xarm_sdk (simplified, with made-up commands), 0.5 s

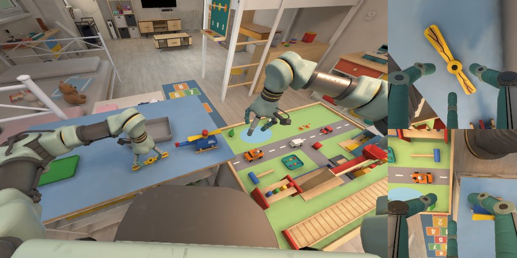R 481 -236 198, 0 1 -100, 11 99 1, 60, tips 0 -38 146, 33 19 146, -33 19 146. L 410 222 51, 0 0 -100, 88 48 0, 66, tips 0 41 147, 35 -20 146, -35 -20 147. Base. Camera 105 2 594, 67 2 -74, 3 -100 0
right.set_servo_cartesian([481.0, -236.4, 197.7, 179.5, 0.0, 173.5])
right.set_gripper_position(357)
right.move_thumb(0.0, -37.8, 146.2)
right.move_index(32.7, 18.9, 146.4)
right.move_middle(-32.9, 18.7, 146.3)
left.set_servo_cartesian([410.4, 222.1, 51.4, -180.0, 0.1, 118.8])
left.set_gripper_position(392)
left.move_thumb(0.0, 40.9, 146.5)
left.move_index(35.3, -20.3, 146.4)
left.move_middle(-35.4, -20.2, 146.9)
base.move(0.0, 0.0, 0.0)

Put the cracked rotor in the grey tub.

right.set_servo_cartesian([481.6, -235.8, 197.5, 179.7, 0.0, 173.5])
right.set_gripper_position(356)
right.move_thumb(0.0, -37.4, 146.0)
right.move_index(33.2, 19.2, 146.3)
right.move_middle(-33.1, 18.7, 146.3)
left.set_servo_cartesian([410.4, 223.4, 40.1, -179.9, 0.1, 119.8])
left.set_gripper_position(333)
left.move_thumb(0.0, 35.9, 146.5)
left.move_index(31.3, -18.3, 146.4)
left.move_middle(-30.4, -17.2, 146.9)
